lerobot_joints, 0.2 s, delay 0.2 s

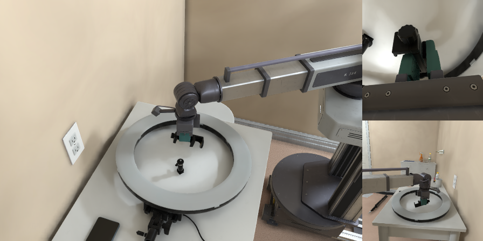R joints -34 126 125 1 -89 -161, 591 368 819, 0 3 -100, 25 -97 -3, 14. Torso joints 532. Camera 379 1099 1680, 21 -67 -72, -95 -30 1
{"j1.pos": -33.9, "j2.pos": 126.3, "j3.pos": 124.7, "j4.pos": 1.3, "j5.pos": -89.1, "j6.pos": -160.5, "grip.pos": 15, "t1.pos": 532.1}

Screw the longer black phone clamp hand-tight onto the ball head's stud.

{"j1.pos": -35.8, "j2.pos": 101.0, "j3.pos": 99.4, "j4.pos": -5.6, "j5.pos": -67.1, "j6.pos": -158.8, "grip.pos": 0, "t1.pos": 532.1}
